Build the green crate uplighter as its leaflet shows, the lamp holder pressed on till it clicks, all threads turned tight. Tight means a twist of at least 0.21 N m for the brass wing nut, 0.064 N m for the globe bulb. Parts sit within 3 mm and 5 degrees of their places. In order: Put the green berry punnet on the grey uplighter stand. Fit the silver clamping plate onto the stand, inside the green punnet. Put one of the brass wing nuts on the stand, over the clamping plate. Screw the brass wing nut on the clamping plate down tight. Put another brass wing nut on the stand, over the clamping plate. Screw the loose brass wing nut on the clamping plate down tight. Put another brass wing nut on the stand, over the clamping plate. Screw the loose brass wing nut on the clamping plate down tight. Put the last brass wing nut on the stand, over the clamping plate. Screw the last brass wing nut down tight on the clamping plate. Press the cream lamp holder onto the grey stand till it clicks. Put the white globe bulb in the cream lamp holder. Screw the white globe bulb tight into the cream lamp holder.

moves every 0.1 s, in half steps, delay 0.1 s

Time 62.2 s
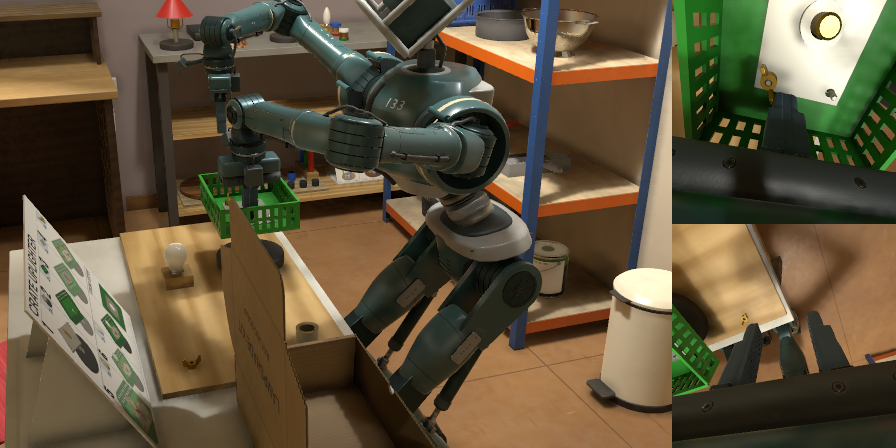C523 R437638720500600500485500599044e470586787 L457661639499600500594501533000e507601581

L454500490
L465500512
L476500530
L483500543
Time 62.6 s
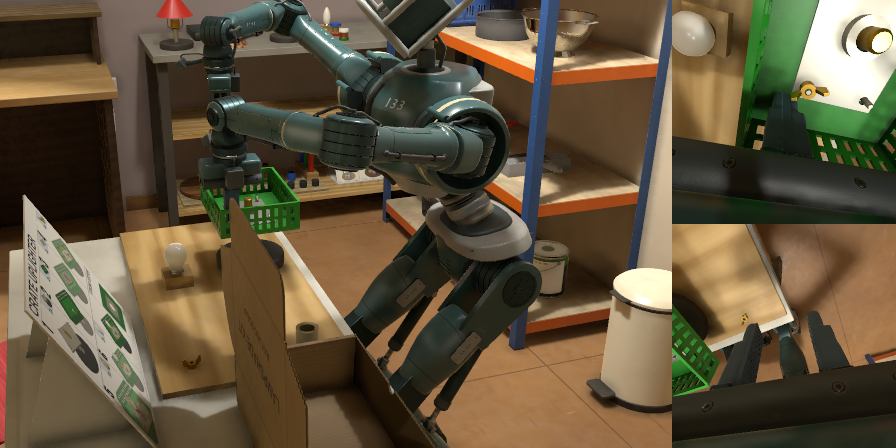C523 R437639720500600500485500599044e470586787 L449661637500600500594500533000e503602584

L490500546
L512500535
L530500524
L543500517
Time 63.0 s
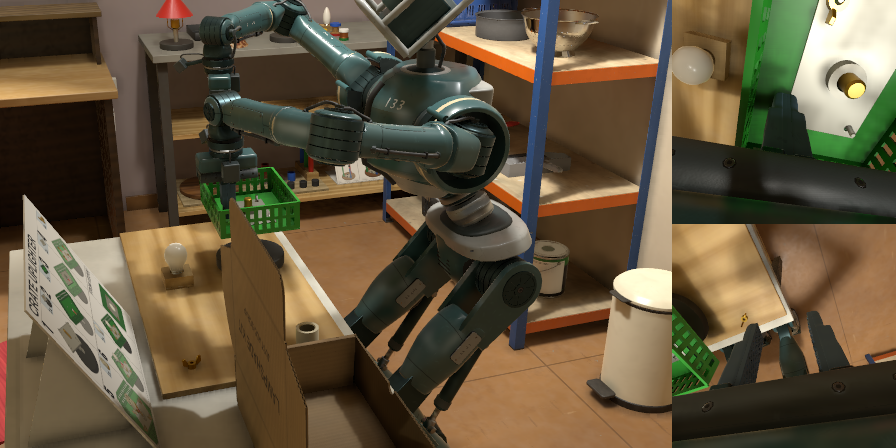C523 R437639720500600500485500599044e470586787 L447661645499600500594501533000e499601589

L546500510
L535500488
L524500470
L515500459
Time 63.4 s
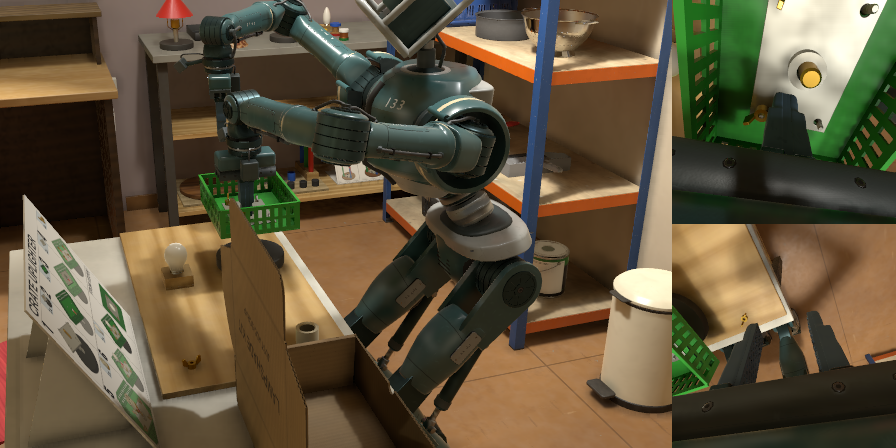C523 R437639720500600500485500599044e470586788 L456661647499600500594501533000e502601586

L509500457e527496472
L490500464
L468500475
L456500482
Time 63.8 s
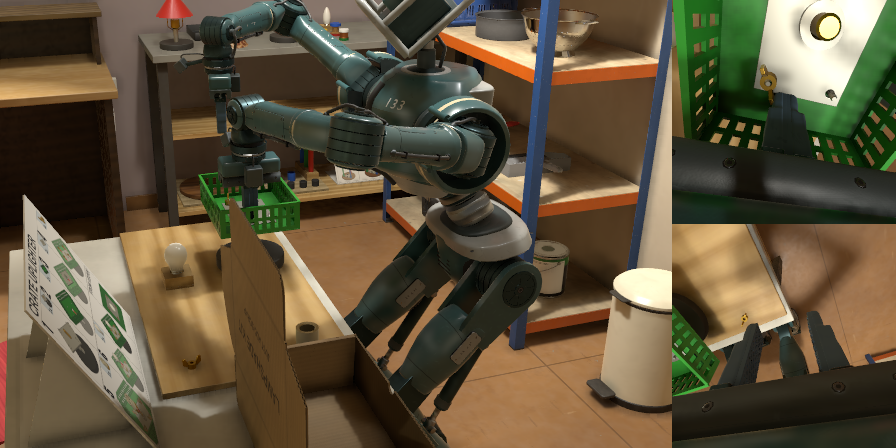C523 R437638720500600500485500599044e470586787 L457661639499600501594501533000e507601581

L456500489
L465500512
L475500532
L483500543
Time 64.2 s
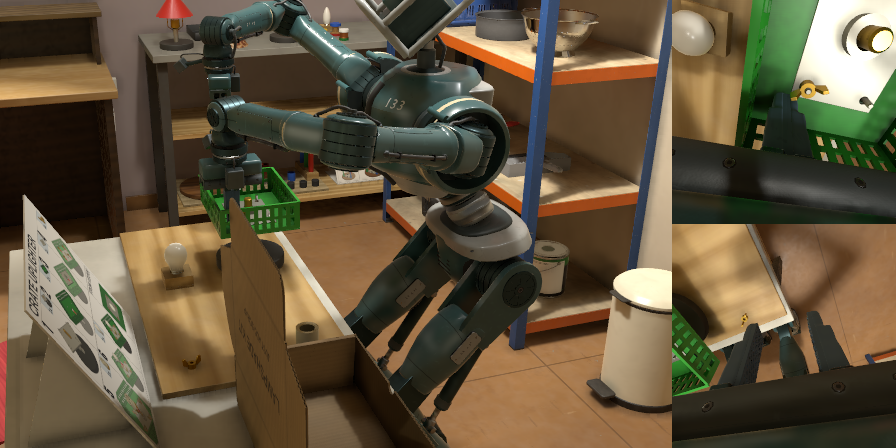C523 R437638720500600500485500599044e470586787 L449661637500600500594500533000e503602584

L492500545
L510500536
L530500524
L543500517
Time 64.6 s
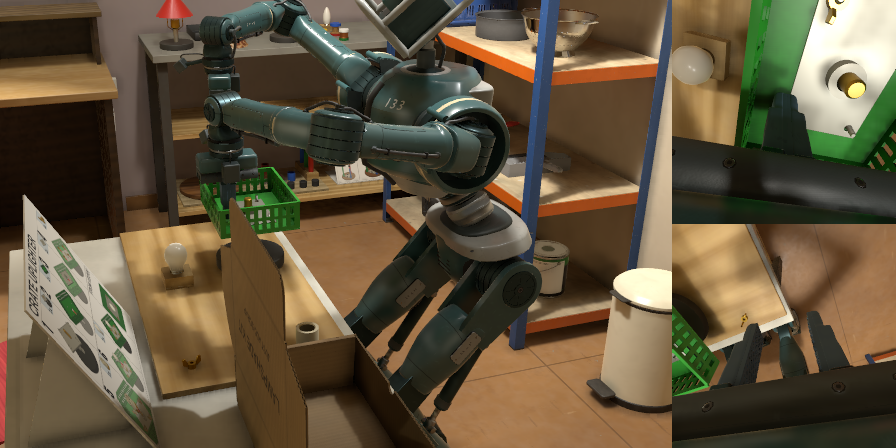C523 R437639720500600500485500599044e470586787 L447661645499600500594501533000e499601589

L546500510
L536500490
L524500470
L517500457
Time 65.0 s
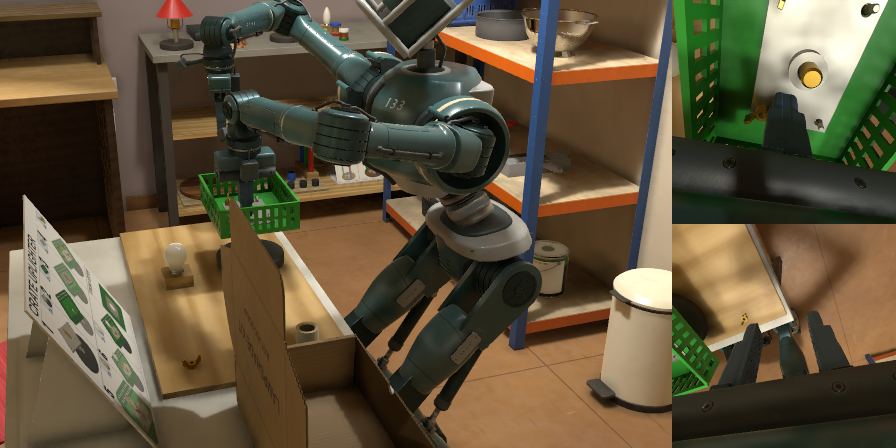C523 R437639720500600500485500599044e470586787 L456661647499600500594501533000e502601586

L509500457
L488500465e513498487
L470502476
L457502483
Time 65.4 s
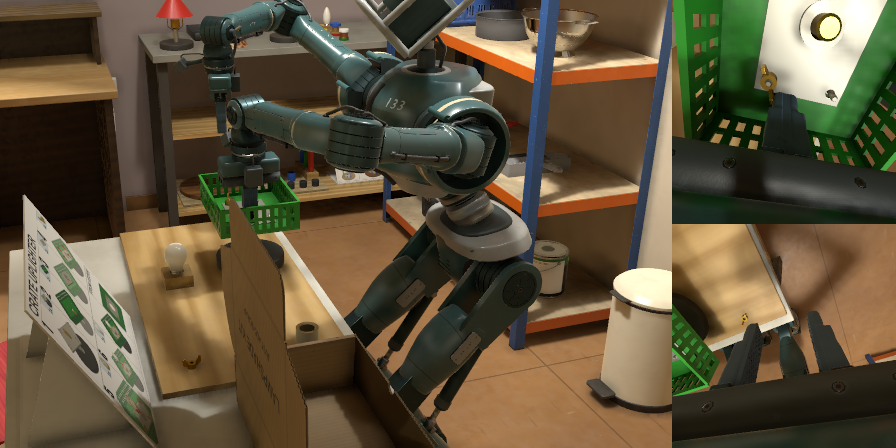C523 R437639720500600500485500599044e470586787 L457661639499600501594501533000e507601581

L456500489
L464500510
L475500532
L483500543
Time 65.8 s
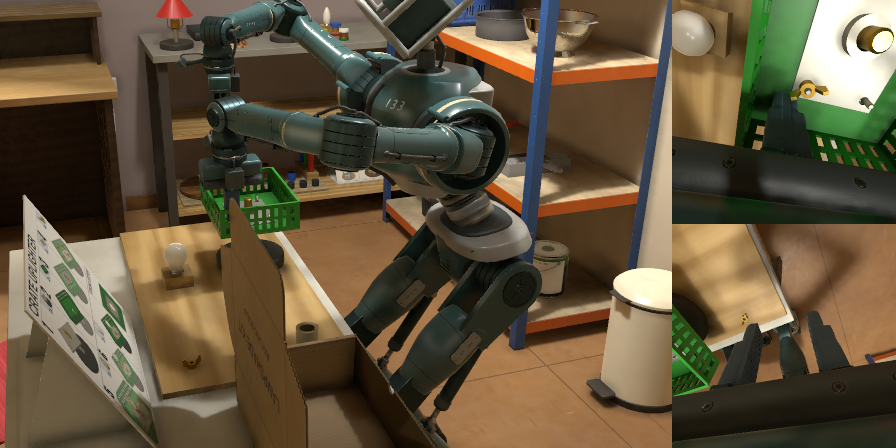C523 R437638720500600500485500599044e470586787 L449661637500600500594500533000e504602584

L491500543
L512500535
L530500524
L543500517
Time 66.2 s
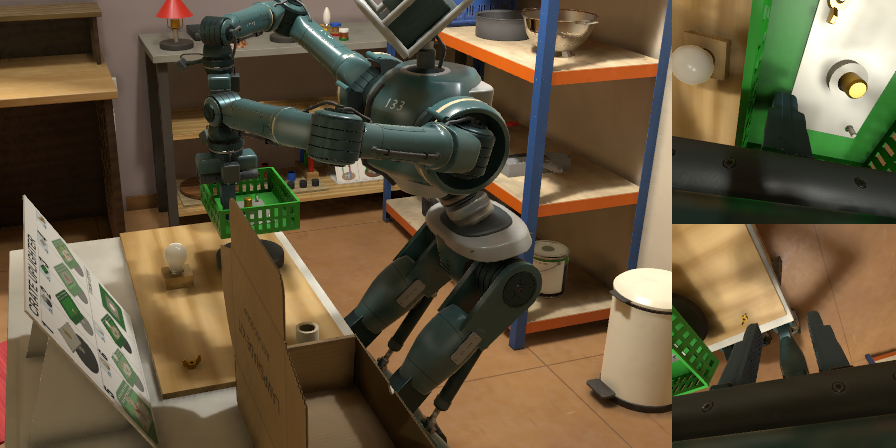C523 R437639720500600500485500599044e470586787 L448661646499600500594501533000e500601589

L543500514
L531500500
L518498491
L505484492
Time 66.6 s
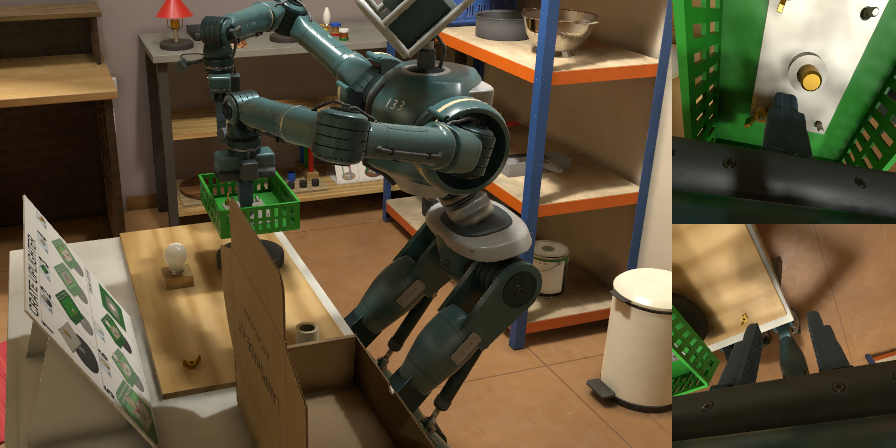C523 R437639720500600500485500599044e470586787 L456661647499600500594501533000e502601586

L497470495
L483474482
L474490469500500500540
L482500474500500500540
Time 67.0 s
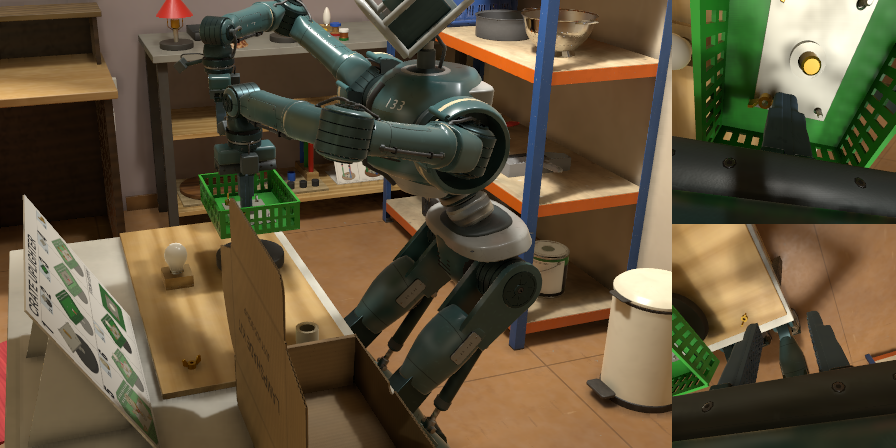C523 R437639720500600500485500599044e470586787 L454657645499600500594501533000e503599586

L494502490500500500540
L499500498500500500534
L500500500
hold
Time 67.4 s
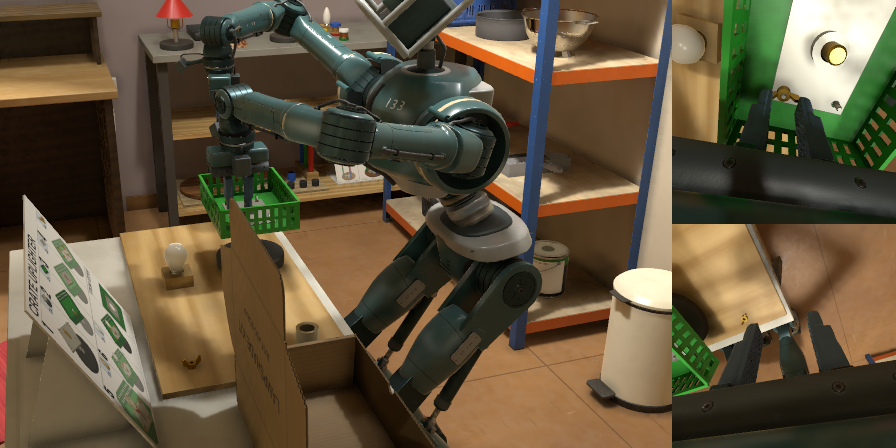C523 R437639720500600500485500599044e470586787 L452657642499600501594501533028e503600585

hold
hold
hold
hold
L498514501500488500500e498496504
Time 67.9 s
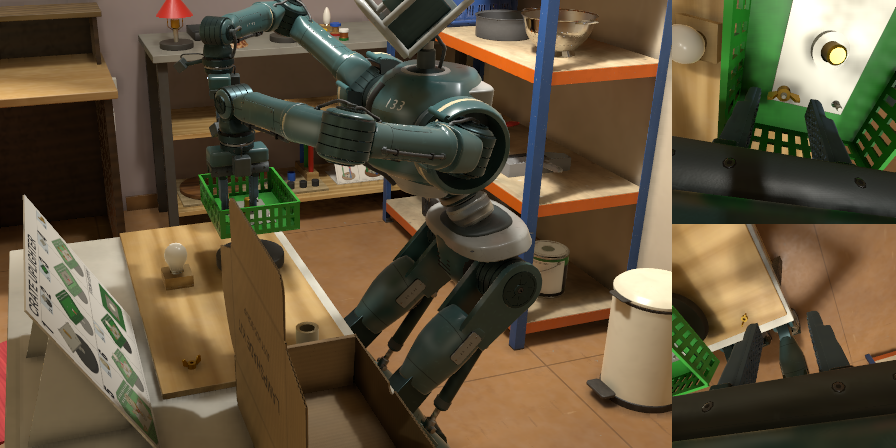C523 R437639720500600500485500599044e470586787 L452657642499600501594501533044e503600585

L498524501500474500500
L500524500500468500500
L500516500500470500500
L500508500500482500500
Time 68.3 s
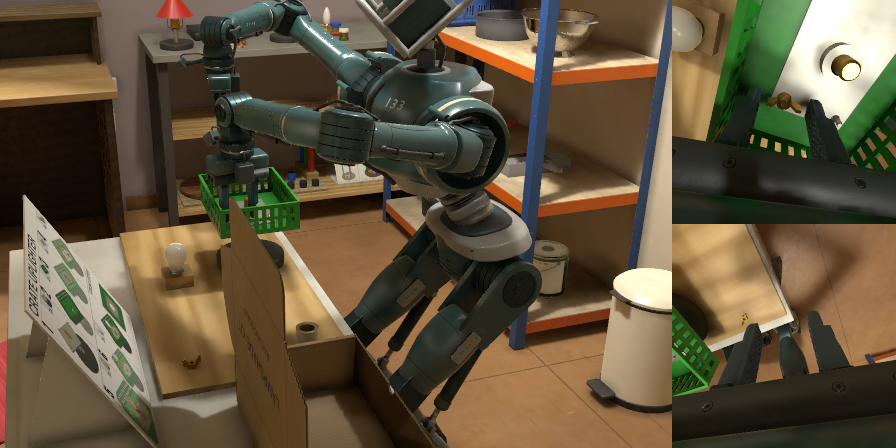C523 R437639720500600500485500599044e470586787 L452661642499600500587501549044e503600585

hold
hold
L500500500500500500476
hold
hold
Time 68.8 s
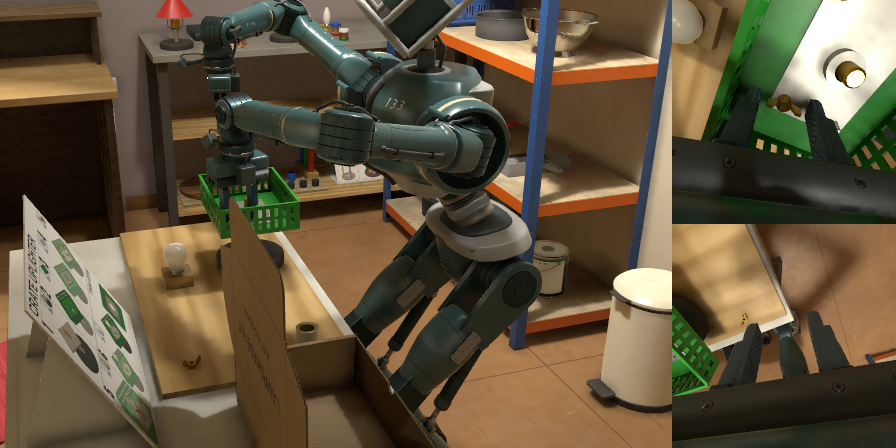C523 R437639720500600500485500599044e470586787 L452662642499600500584501554044e503600585

hold
hold
hold
L500500500500508500500
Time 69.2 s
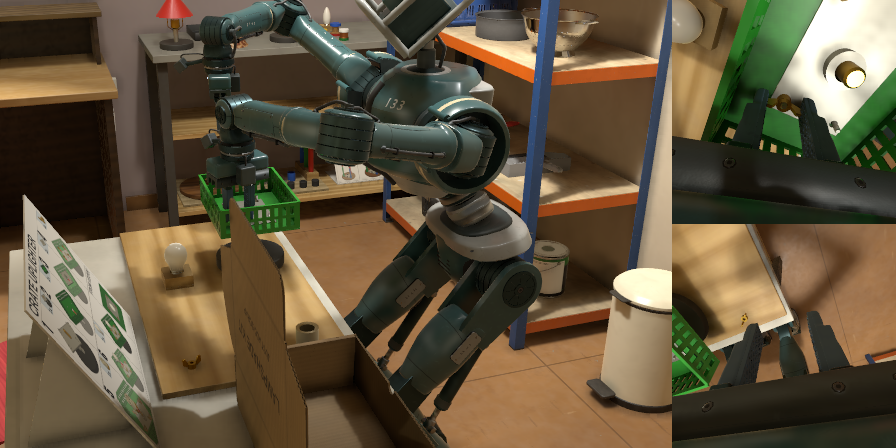C523 R437639720500600500485500599044e470586787 L452662642499600500584501554031e503600585

L500500500500546500500
L500500500500588500500
L500500500499608503500
L500500500499610503500e497510499
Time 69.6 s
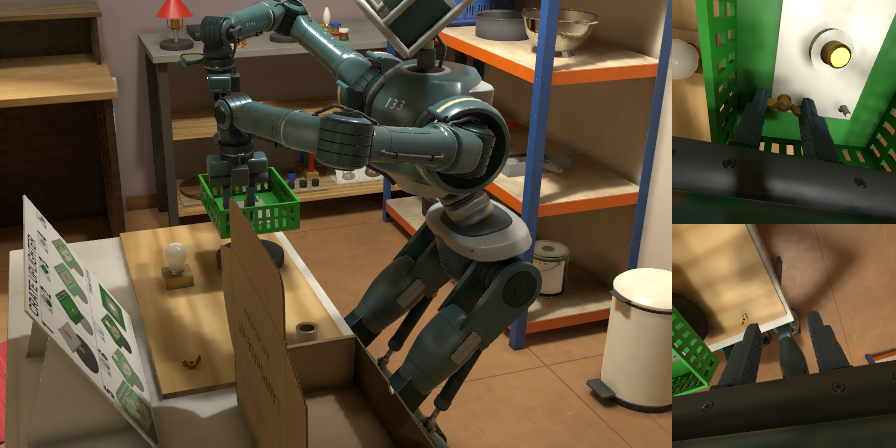C523 R437639720500600500485500599044e470586787 L452662642500600501599500513031e503602585

L499500498499612503500
L499500498499612503500
L499500498499602503500
L497500499502590503500
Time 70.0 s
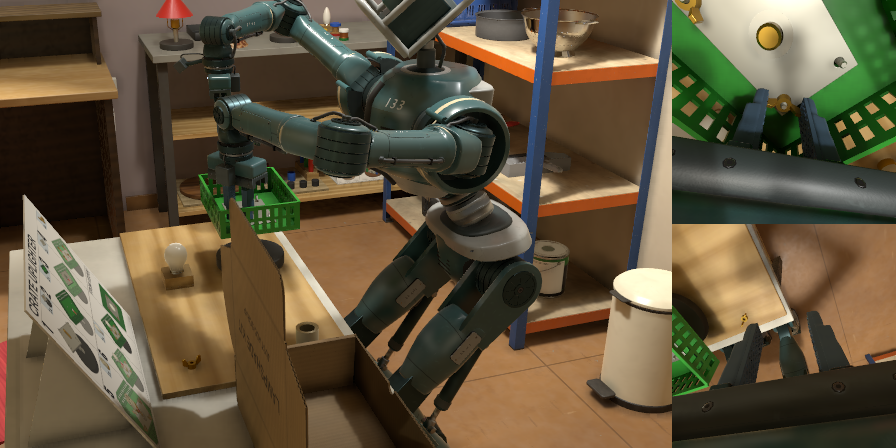C523 R437639720500600500485500599044e470586787 L452662642501600501578500437031e502605584

L497500499502580503500
L497500499502574503500e502504496
L497500499501560502500
L497500499501546502500
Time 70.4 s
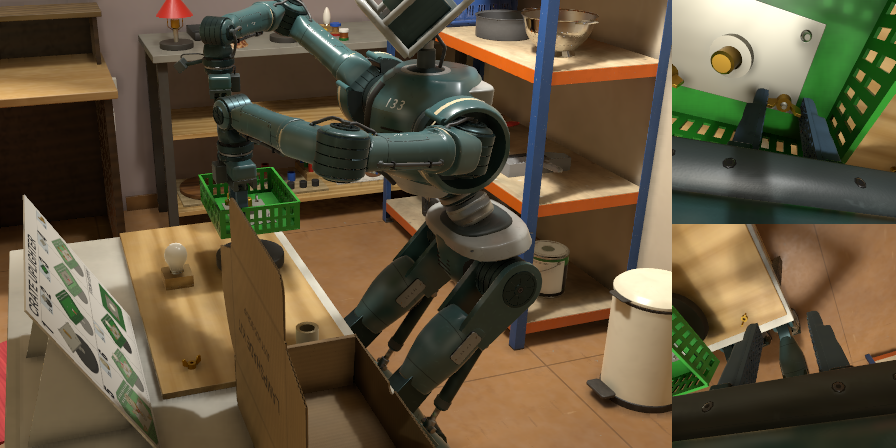C523 R437639720500600500485500599044e470586787 L452662642501600500532500405031e502607584

L497500499501526502500
L500500500
hold
hold
L500500500501502502513
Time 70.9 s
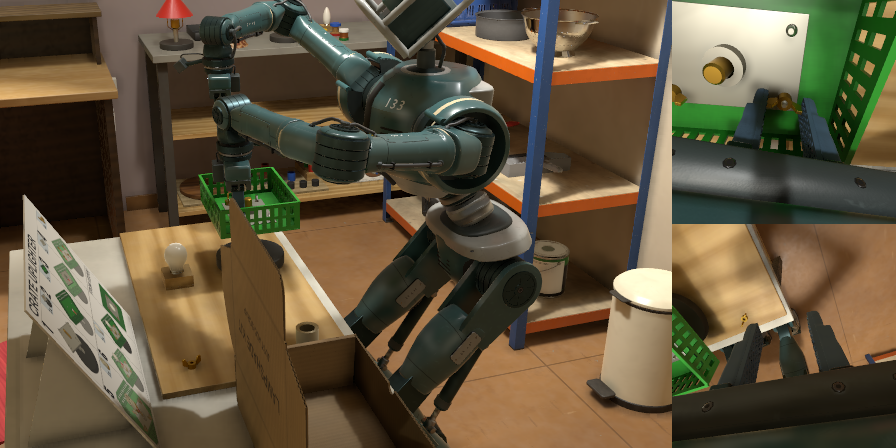C523 R437639720500600500485500599044e470586787 L452662642501600500517500401031e501607584

hold
hold
hold
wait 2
L502490499
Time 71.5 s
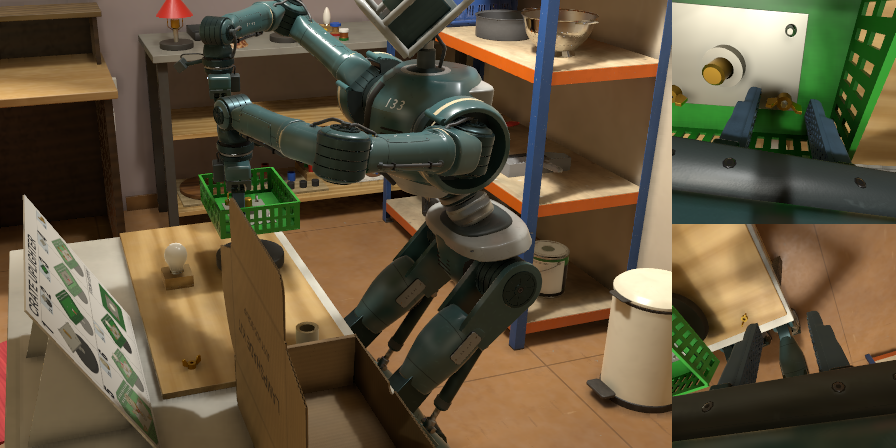C523 R437639720500600500485500599044e470586787 L452662642500600501516501401044e502607584

L502478499
L501456497500498500500
L498438492500494500500
L495422473498482501500
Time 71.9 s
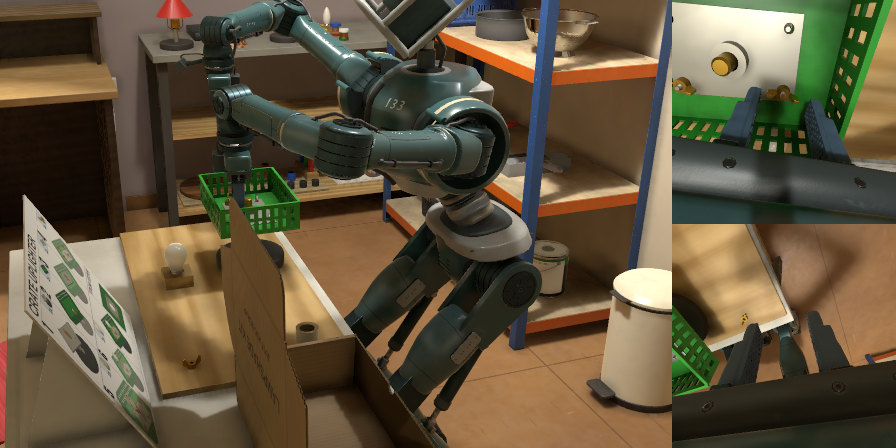C523 R437639720500600500485500599044e470586787 L452655641500600501517501402044e502605584

L490418448499466503500
L487434419499448503500e537466476
L483462398498434504500
L482504387498426504500
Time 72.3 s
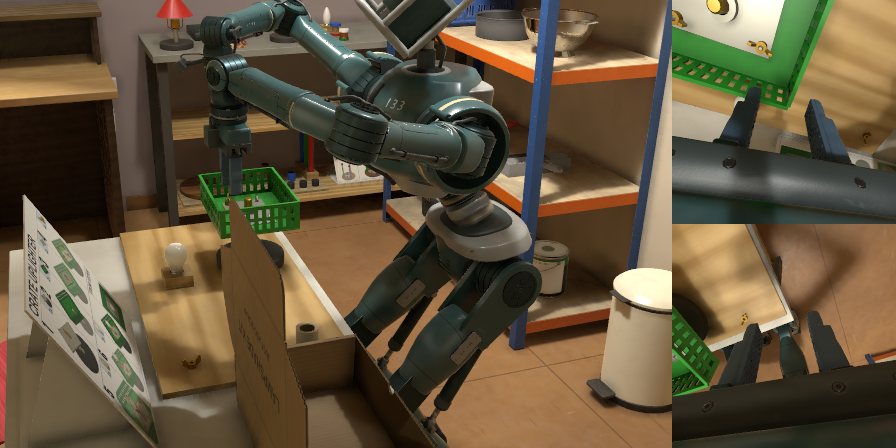C523 R437639720500600500485500599044e470586787 L450640628498600500546501411044e508598581

L480540384497422502500
L480572381495422503500
L480586384495424503500
L481592383494422501500
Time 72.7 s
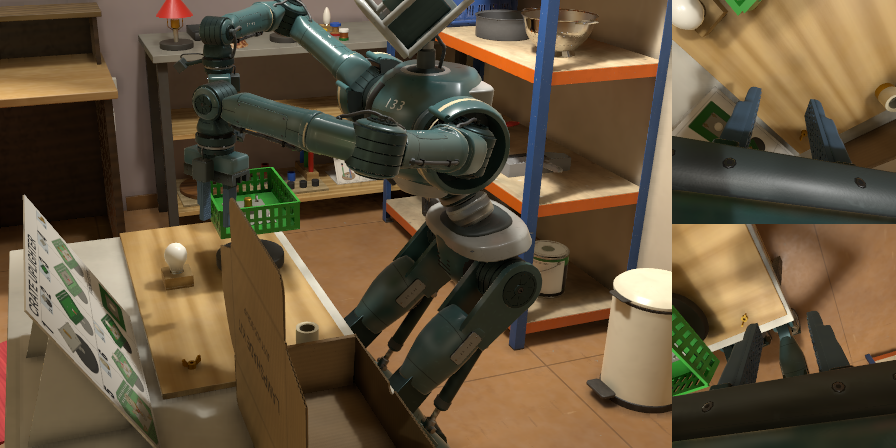C523 R437639720500600500485500599044e470586787 L446650603497600495587500450044e515601573

L480592381493422500500e506534487
L481592383493422500500e497532495
L483590382494422501500
L485578393496430500500
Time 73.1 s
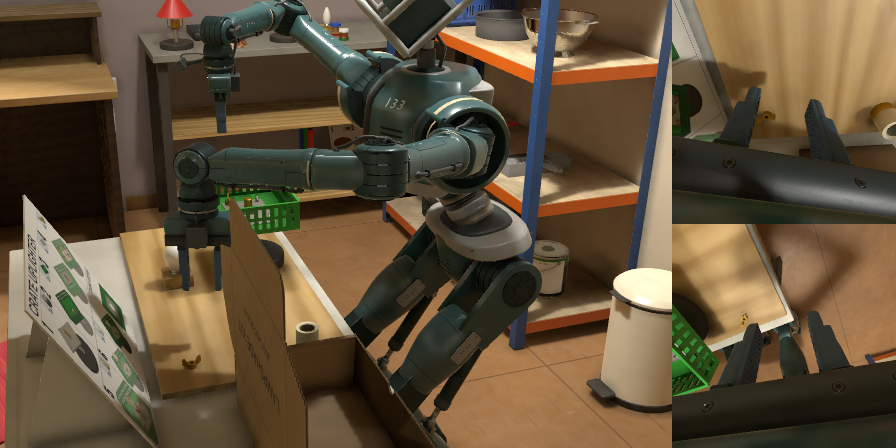C523 R437639720500600500485500599044e470586787 L442670577501599490600499507044e517609570

L486560406495438499500
L488538430496454498500
L490518457497470499500
L495506480498486501500
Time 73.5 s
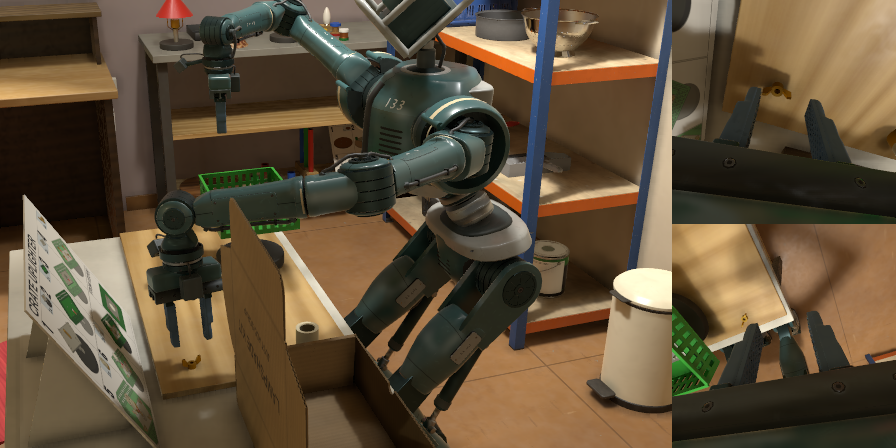C523 R437639720500600500485500599044e470586788 L440681559507599488589499546044e512617573

hold
hold
hold
hold
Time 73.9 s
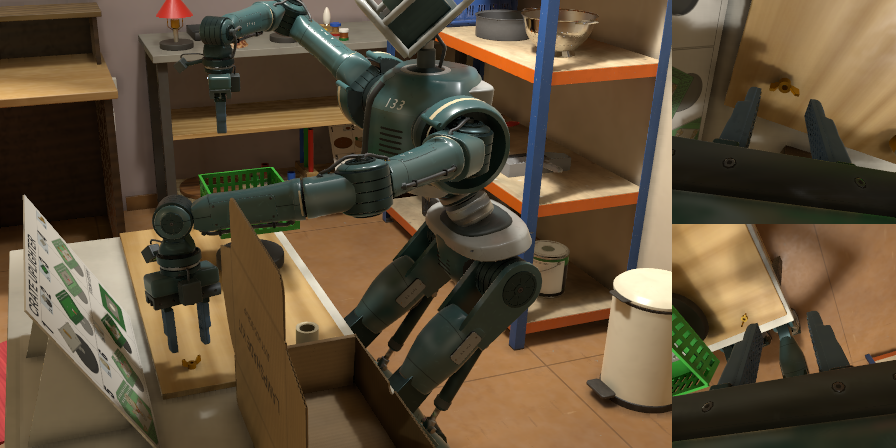C523 R437639720500600500485500599044e470586787 L440681557507599488587500550044e511617574

L501508502
L501518502
L502530499
L502536496
L502530496
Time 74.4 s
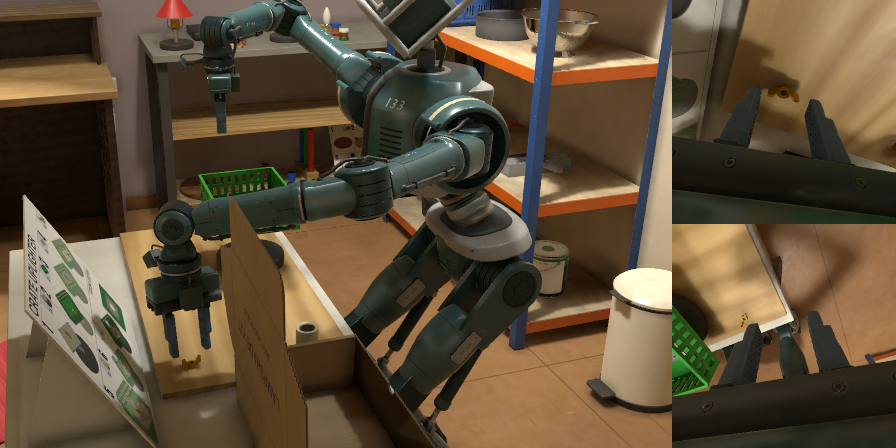C523 R437639720500600500485500599044e470586787 L440685558507599488587500549044e511619573

L501518497
hold
hold
L500500500500500500478
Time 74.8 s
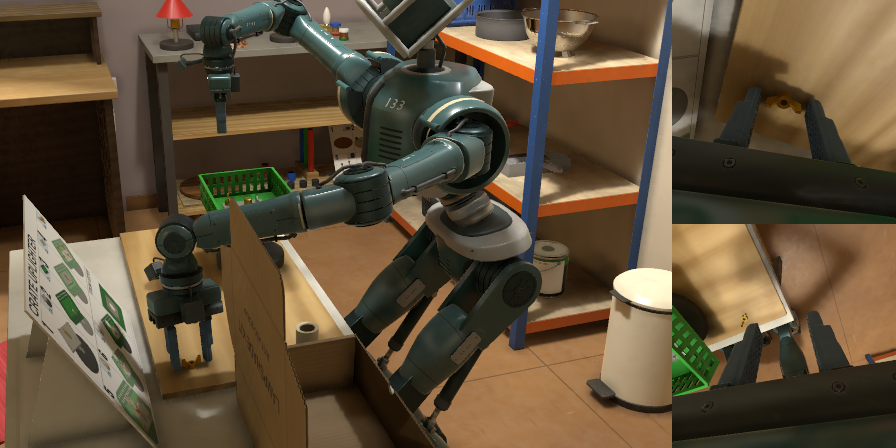C523 R437639720500600500485500599044e470586787 L440689557507599488587500549044e511621574

hold
hold
hold
hold
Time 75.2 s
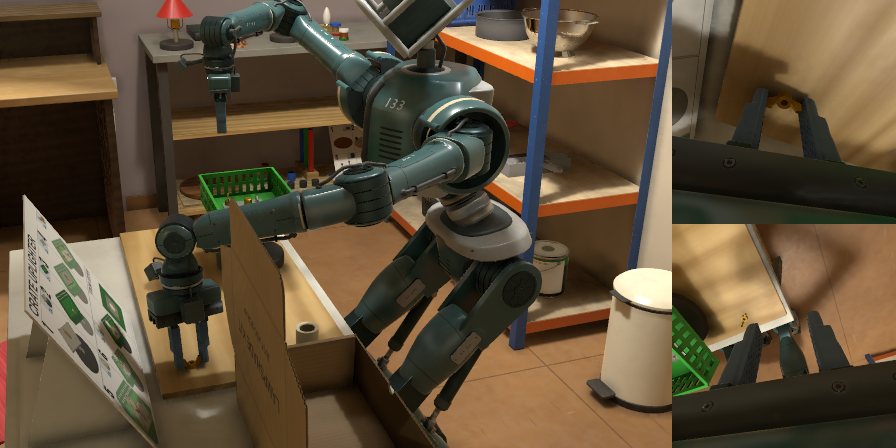C523 R437639720500600500485500599044e470586787 L440689557507599488587500549031e511621574

hold
L504490514500494500500
L509476530500484500500
L517454553500470500500
L525436576502456499500
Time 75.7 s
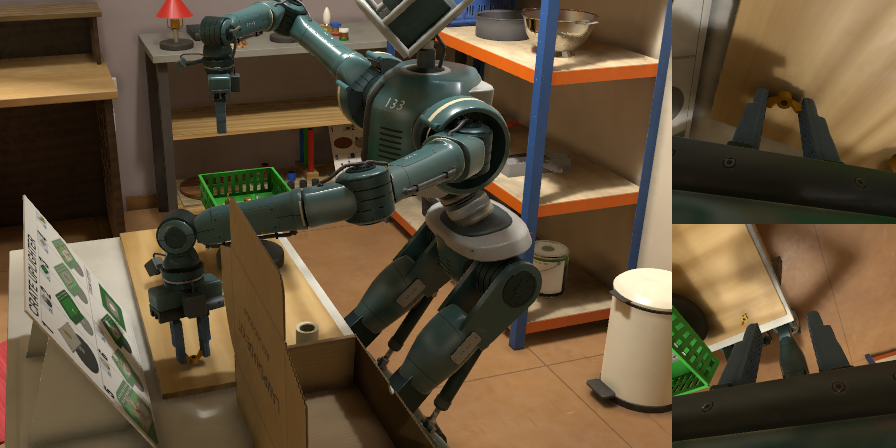C523 R437639720500600500485500599044e470586787 L441687560507599488584500554031e512620573

L532420597501446497500
L536410611501438497500
L537406616502434499500e510450501
L538406617502434499500e504450507
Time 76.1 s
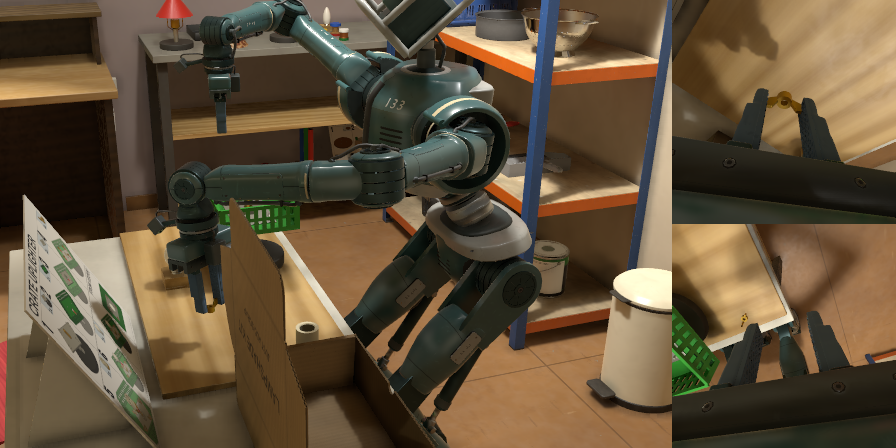C523 R437639720500600500485500599044e470586787 L447671579511599491558501581031e516611570

L538408615502434496500e501448513
L538406617502434496500e495448519
L538408617501434497500
L536414618502434499500
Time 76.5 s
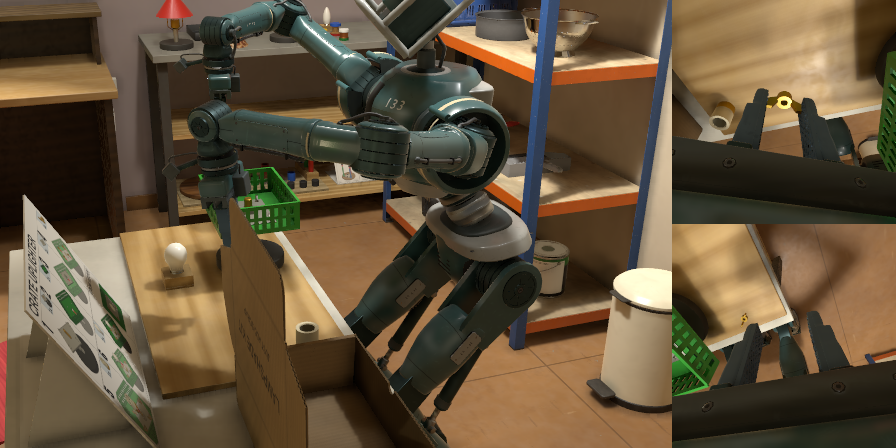C523 R437639720500600500485500599044e470586787 L455651604514599498513500599031e516600573

L535438617502434499500
L535466617502434499500
L533508613502436499500
L530544605502440499500
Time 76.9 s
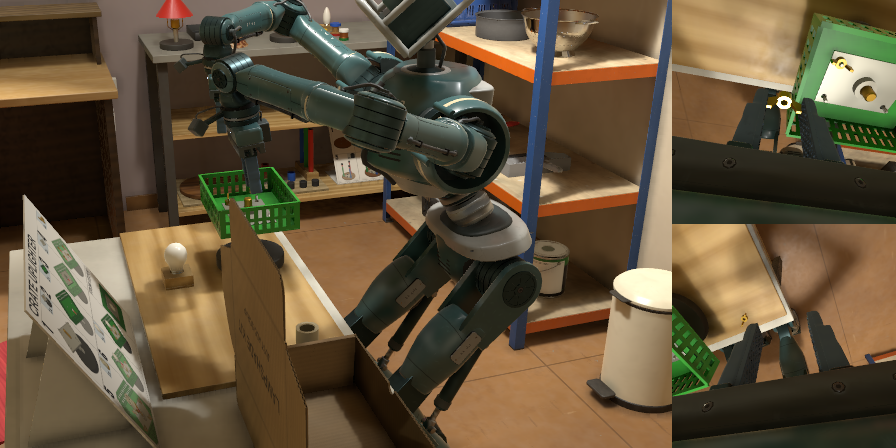C523 R437639720500600500485500599044e470586787 L462638629512599504465500594031e514591578

L523564582502452496500e479500520
L516568558503466498500
L508554533502482499500
L503536512500494500500
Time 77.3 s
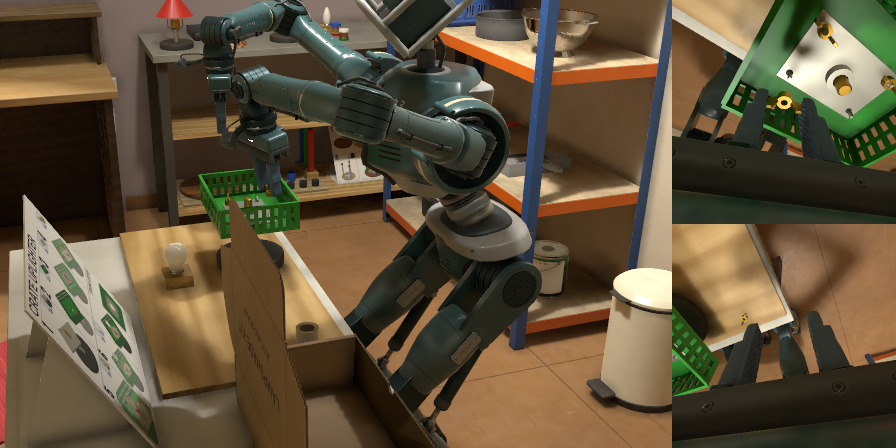C523 R437639720500600500485500599044e470586787 L468650647511599509435500576031e510591583

L501518502
hold
hold
hold
